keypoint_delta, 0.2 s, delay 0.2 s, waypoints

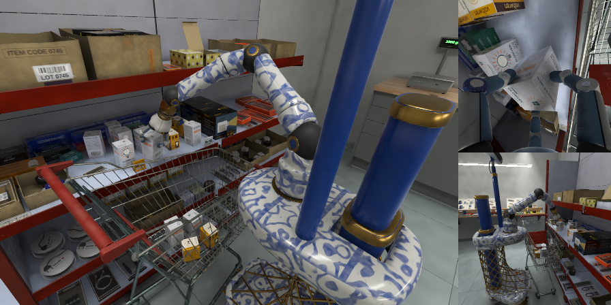R -310 489 927, -46 86 24, 0 27 -96, 66, tips 0 -43 146, 31 18 145, -36 23 146. Base. Camera 1413, 2 50 86, 100 -5 0

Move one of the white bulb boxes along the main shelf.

R488426441501510478512501507t500513497i492496498m513484495 B500500500
